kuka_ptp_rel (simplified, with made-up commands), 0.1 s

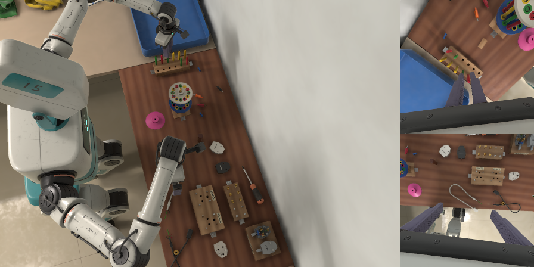R joints 119 45 -92 104 -65 102 -119, 410 -200 311, 0 0 -100, 0 -100 0, 128. L joints 116 60 -122 91 -77 81 -10, 480 384 146, -1 0 -100, -59 -80 1, 17. Torso joints 291. Base. Camera 366 -513 1514, 12 34 -93, 98 -19 6

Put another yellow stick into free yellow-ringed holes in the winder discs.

R: PTP_REL {A1 0.02, A2 0.03, A3 0.01, A4 0.05, A5 0.02, A6 0.00, A7 0.03}
L: PTP_REL {A1 -1.57, A2 -0.74, A3 0.02, A4 -2.59, A5 0.15, A6 -0.98, A7 -1.81}
